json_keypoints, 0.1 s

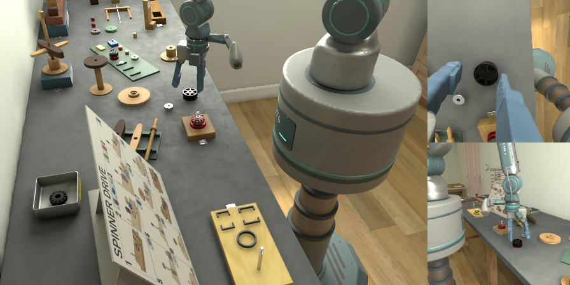R 355 -273 42, 0 0 -100, -92 38 1, 64. Base. Camera 501 797 704, -14 -76 -64, -99 17 2
{"arm": {"points": [355.4, -273.8, 161.9, 393.6, -289.3, 41.7, 316.2, -257.4, 42.1]}, "base": [0.0, 0.0, 0.000]}

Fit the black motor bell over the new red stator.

{"arm": {"points": [356.0, -273.6, 140.0, 394.2, -289.1, 19.8, 316.9, -257.2, 20.2]}}
